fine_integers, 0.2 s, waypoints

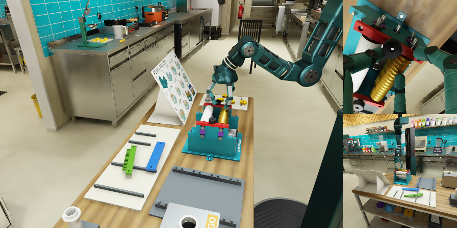R 246 361 166, 0 0 -100, -64 -76 0, 48, tips 0 -33 152, 28 16 153, -28 16 152. Base. Camera -515 923 603, 81 -35 -47, -41 -91 -3
24596,36138,16555,-29485,10763,11,4836,0,-3298,15228,2796,1614,15253,-2786,1609,15242,0,0,0

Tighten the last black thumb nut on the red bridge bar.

26024,35608,16544,-29458,10831,-11,5131,0,-3798,15328,2817,1630,15248,-2737,1560,15238,0,0,0
